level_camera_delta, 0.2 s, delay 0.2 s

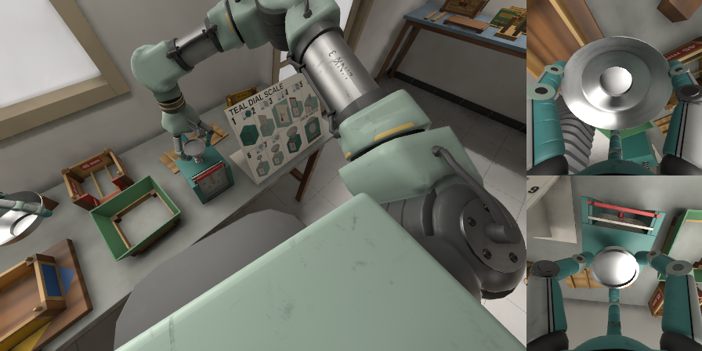R -216 436 395, 1 100 2, -95 1 -32, 66, tips 0 -41 145, 35 20 145, -36 20 145. L -616 438 157, 0 100 0, -67 0 74, 141, tips 0 83 145, 67 -36 147, -67 -36 147. Base. Camera 633, 0 83 55, 100 0 0

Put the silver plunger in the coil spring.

R501511499500500500485t500510497i488494498m514490496 L500499500500500500485t500488504i491508503m509508503 B500500500
